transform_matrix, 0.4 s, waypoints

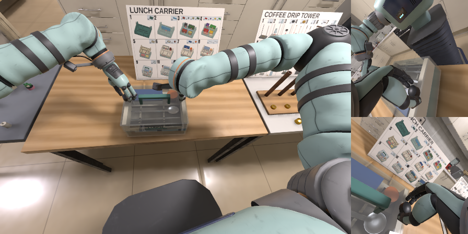R 476 -162 125, 0 0 -100, 87 -49 0, 32, tips 13 17 104, 18 62 106, 4 62 106. L 515 44 126, -1 0 -100, 74 67 -1, 32, tips 13 -17 104, 18 -61 105, 3 -61 106. Base. Camera 183 -23 506, 47 -19 -86, -28 -96 6
right matrix: 0.486 0.874 0.003 0.476 0.874 -0.486 0.003 -0.162 0.004 0.001 -1.000 0.125; gripper: 0.032; thumb: 0.013 0.017 0.104; index: 0.018 0.062 0.106; middle: 0.004 0.062 0.106
left matrix: -0.674 0.739 -0.007 0.515 0.739 0.674 0.000 0.044 0.005 -0.005 -1.000 0.126; gripper: 0.032; thumb: 0.013 -0.017 0.104; index: 0.018 -0.061 0.105; middle: 0.003 -0.061 0.106
base: 0.000 0.000 0.000

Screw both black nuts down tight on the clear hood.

right matrix: -0.260 0.966 -0.004 0.474 0.966 0.260 0.000 -0.161 0.002 -0.004 -1.000 0.124; gripper: 0.033; thumb: 0.013 0.016 0.104; index: 0.017 0.063 0.106
left matrix: -0.996 0.094 -0.002 0.515 0.094 0.996 0.003 0.044 0.003 0.002 -1.000 0.126; middle: 0.004 -0.060 0.106
